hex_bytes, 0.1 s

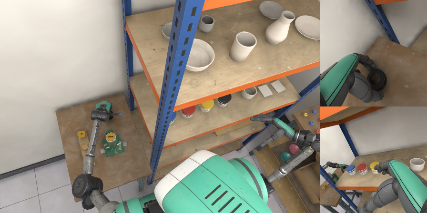R 497 922 387, -82 56 -12, -23 -12 97, 96, tips 15 -12 123, 21 106 124, 4 106 125, -13 107 122, -28 104 102. L -195 1240 598, 0 100 0, 3 0 -100, 62, tips 15 -10 124, 23 -87 126, 6 -86 125, -10 -40 66, -22 -39 59. Camera 2058, 7 88 47, 100 -8 0

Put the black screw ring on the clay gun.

8008008008008008000008008008008008008008008008008008008008008008008008008008008008006D58007E980080182F8007FF831801800800800800800800
